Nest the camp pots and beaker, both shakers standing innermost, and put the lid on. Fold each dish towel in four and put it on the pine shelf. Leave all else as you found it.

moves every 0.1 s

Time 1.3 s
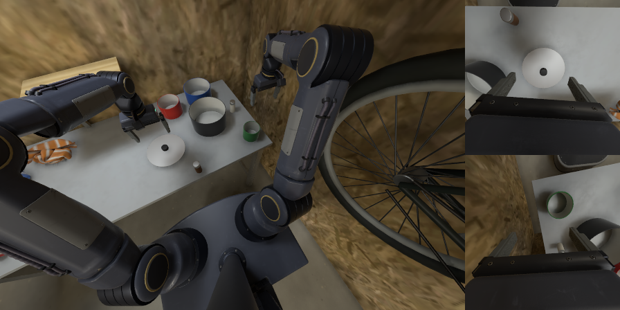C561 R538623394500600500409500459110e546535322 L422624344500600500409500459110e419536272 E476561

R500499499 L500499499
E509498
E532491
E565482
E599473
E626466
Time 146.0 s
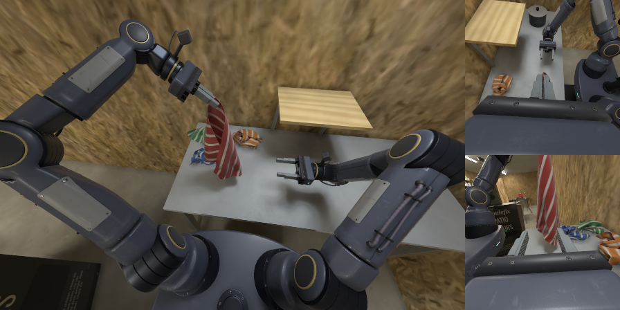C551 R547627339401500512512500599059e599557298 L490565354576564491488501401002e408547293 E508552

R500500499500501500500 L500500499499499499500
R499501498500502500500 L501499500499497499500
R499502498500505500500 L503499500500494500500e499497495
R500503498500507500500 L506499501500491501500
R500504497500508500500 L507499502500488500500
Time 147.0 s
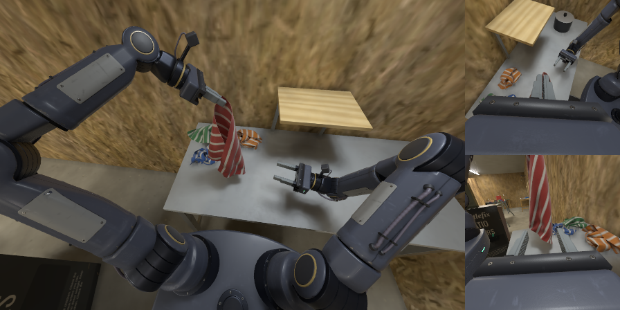C551 R546631338406500535535500594059e601556295 L495565357575564515519500402002e409542284 E508552

R499504497500510500500 L507499502500485500500e511487481
R499505497500510500500 L507499503500486500500
R499505497500510500500 L506499503500486500500
R500505497500510500500e501503502 L506500503501486500500
R500505497500510500500 L506499502501485500500
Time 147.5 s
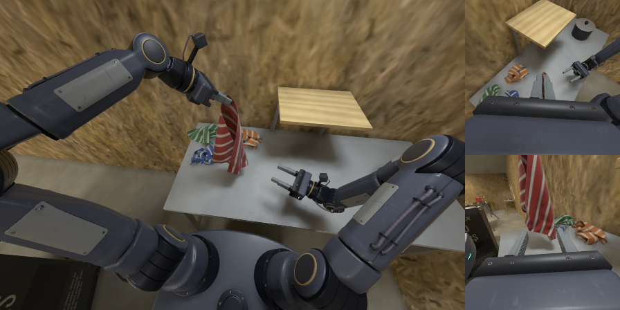C551 R546634337415500552552500585059e603557294 L499565359568564535546500411002e416535274 E508552

R500505497500509500500 L506499502500486500500
R500505497500509500500 L506499502500486500500
R499505497500509500500 L506499502500486500500e531487478
R499504496500510500500 L506499503500485500500e538486475
R500504496500510500500 L507500503500486500500e542488477
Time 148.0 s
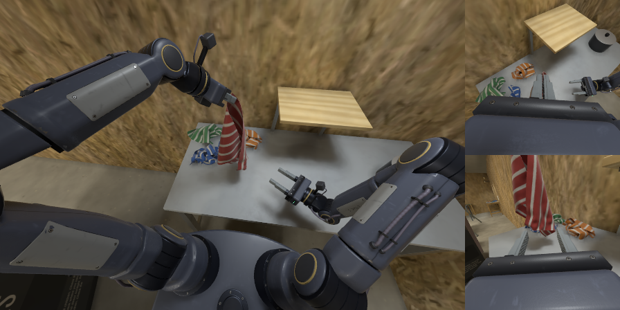C551 R546636336425500566566500575059e605560295 L503565361557564551567500425002e431528263 E508552

R500505497500510500500 L507501503500486500500e545490478
R500506497500510500500 L506500503501486500500e542493480
R500504497500509499500 L506499503501486500500e542495482
R500504497500509499500 L506500503500486500500e546498482
R500503497500507500500 L506501503500486500500e551502483
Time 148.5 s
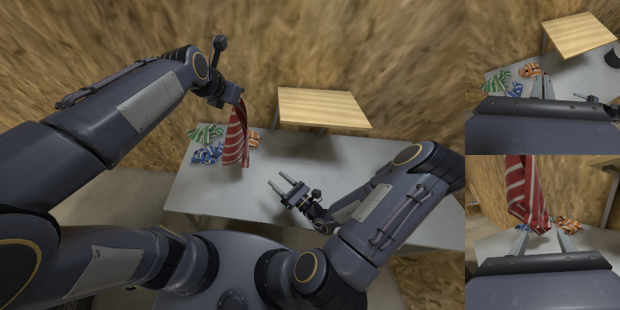C551 R546639335437500578578500563059e607565298 L506565363543564563583500444002e453525252 E508552

R500502498500504500500 L506500503500486500500e548505485
R499500498500502500500 L506499502500485500500
L505500502500486500500
L506500502501486500500
L505500503500486500500
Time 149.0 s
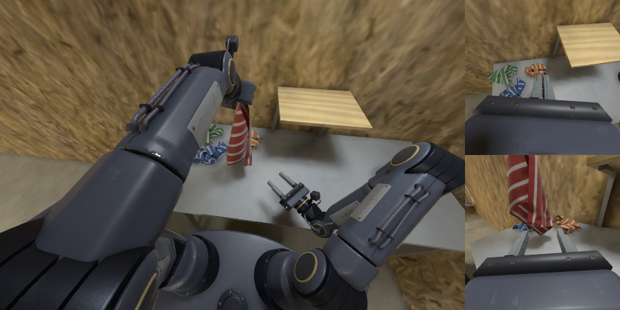C551 R546640334439500579579500561059e608567299 L509566365528564571593500464002e476528246 E508552

L504500501500490500500
hold
hold
hold
hold
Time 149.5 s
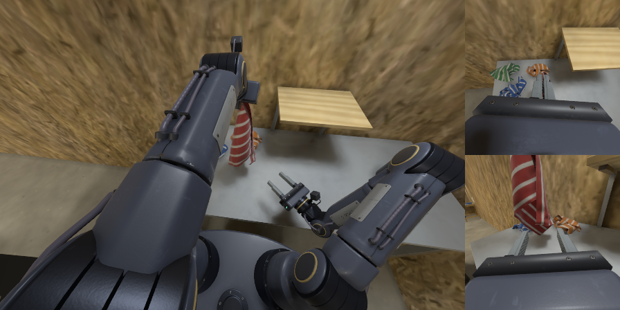C551 R546640334439500579579500561059e608567298 L510566365521564573596500472002e483531245 E508552

L499499499
hold
hold
hold
hold
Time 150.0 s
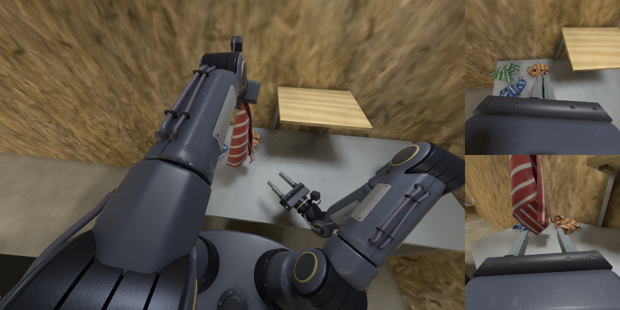C551 R546640334439500579579500561059e608567298 L510566365521564573596500472002e483531245 E508552

hold
hold
hold
hold
hold
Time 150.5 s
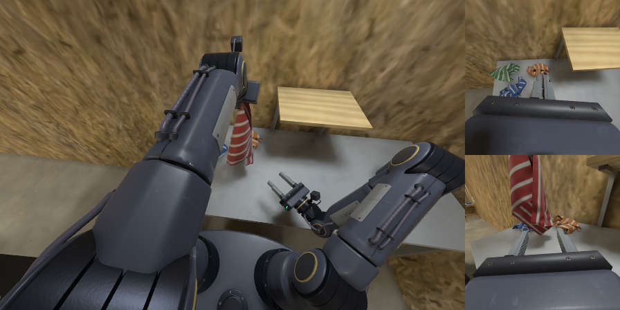C551 R546640334439500579579500561059e608567298 L510566365521564573596500472002e483531245 E508552

hold
hold
hold
hold
hold
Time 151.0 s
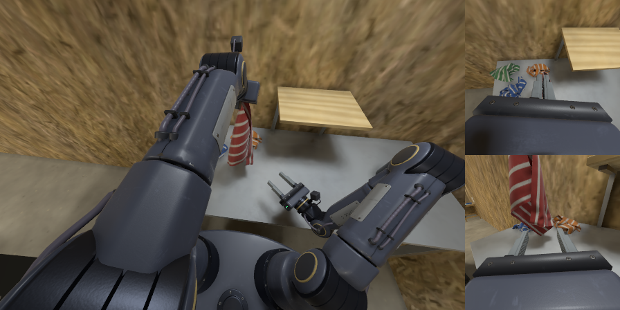C551 R546640334439500579579500561059e608567298 L510566365521564573596500472002e483531245 E508552

hold
hold
hold
hold
hold
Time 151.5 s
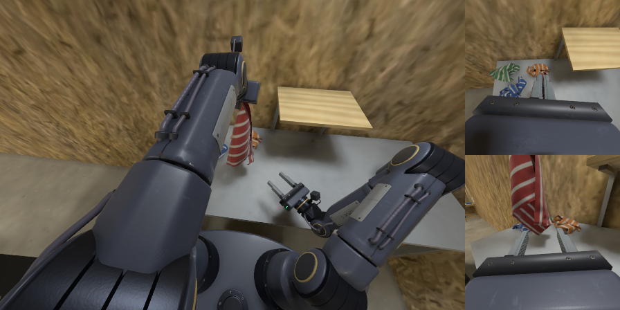C551 R546640334439500579579500561059e608567298 L510566365521564573596500472002e483531245 E508552

hold
hold
hold
hold
hold
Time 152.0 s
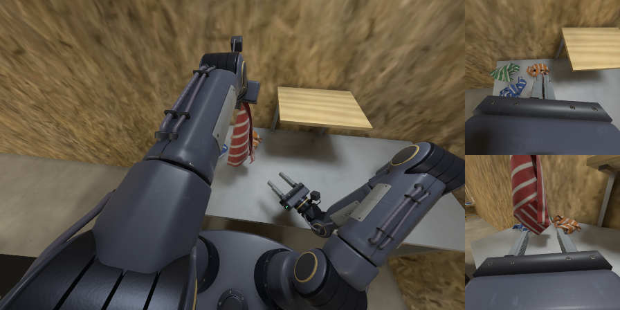C551 R546640334439500579579500561059e608567298 L510566365521564573596500472002e483531245 E508552

hold
hold
hold
hold
hold
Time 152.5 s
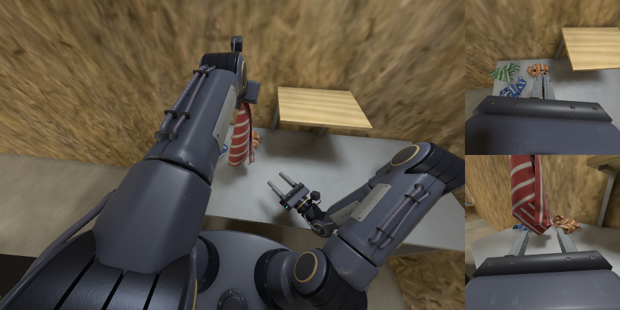C551 R546640334439500579579500561059e608567298 L510566365521564573596500472002e483531245 E508552

hold
hold
hold
hold
hold
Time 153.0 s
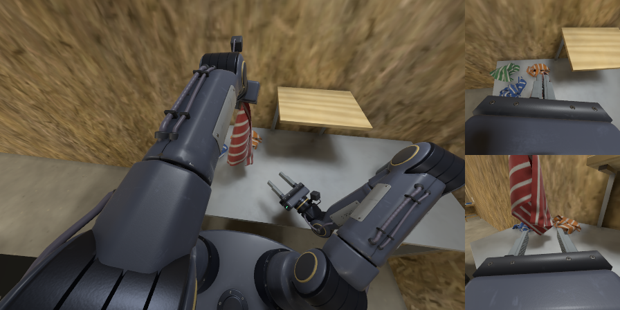C551 R546640334439500579579500561059e608567298 L510566365521564573596500472002e483531245 E508552

hold
hold
hold
hold
hold
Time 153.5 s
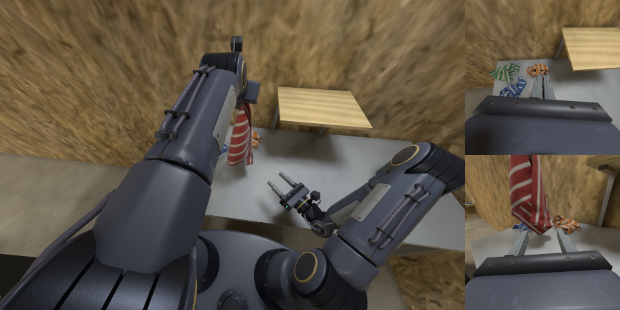C551 R546640334439500579579500561059e608567298 L510566365521564573596500472002e483531245 E508552

hold
hold
hold
hold
hold
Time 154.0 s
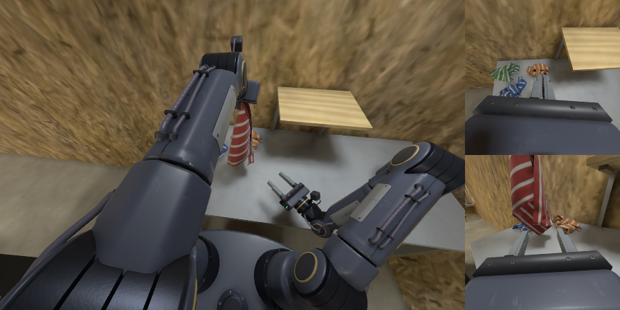C551 R546640334439500579579500561059e608567298 L510566365521564573596500472002e483531245 E508552

hold
hold
hold
hold
hold
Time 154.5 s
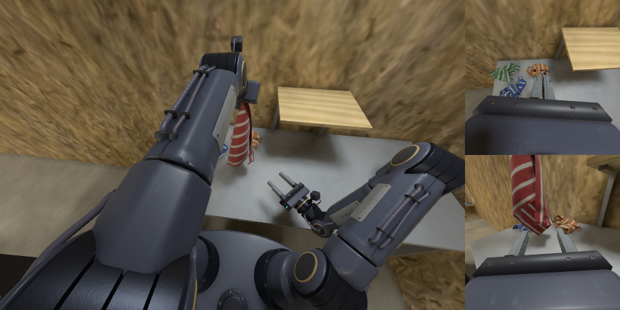C551 R546640334439500579579500561059e608567298 L510566365521564573596500472002e483531245 E508552

hold
R497500501500501500500
R494501504500503500503
R488501509501505500500
R483502514501508500506
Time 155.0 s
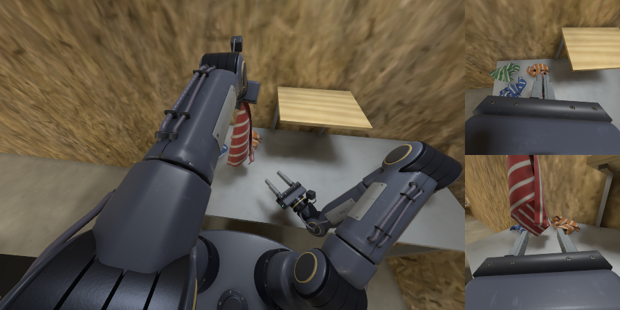C551 R543640337443500582582500557062e607569301 L510566365521564573596500472002e483531245 E508552

R478503517500510500500
R477504518500511500500
R476505518500512500500
R477505519500512500504
R478504517500511500500
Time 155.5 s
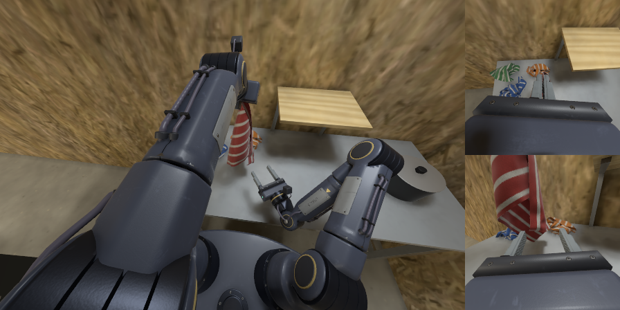C551 R531643347461500592592500539069e598581315 L510566365521564573596500472002e483531245 E508552

R481503515500509499500
R486502511500507499500
R491501506500505500500e496513507
R495500502
hold
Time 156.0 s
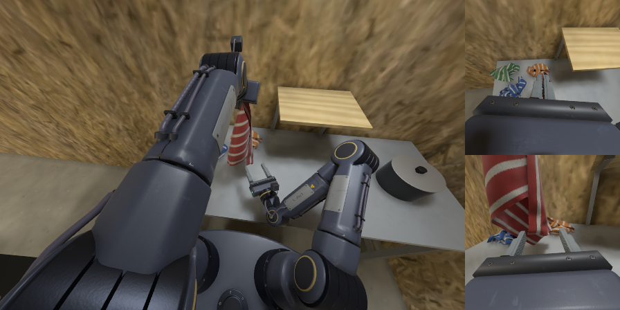C551 R526644351470500595595500530069e592588321 L510566365521564573596500472002e483531245 E508552

hold
hold
hold
hold
hold
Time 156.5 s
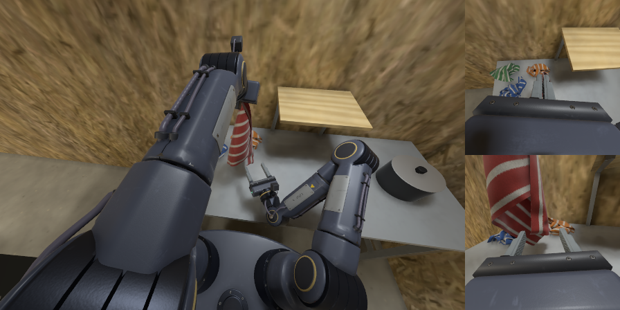C551 R526644351469500595595500531069e592588321 L510566365521564573596500472002e483531245 E508552

hold
hold
hold
hold
hold
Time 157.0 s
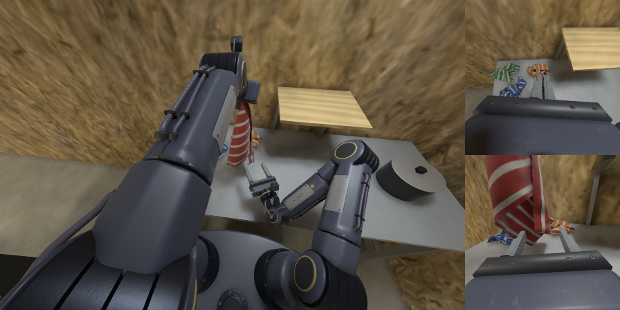C551 R526644351469500595595500531069e592588321 L510566365521564573596500472002e483531245 E508552

hold
hold
hold
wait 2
R499499499500501500500e504503500
R499499499500502500500e505508500 L500499500
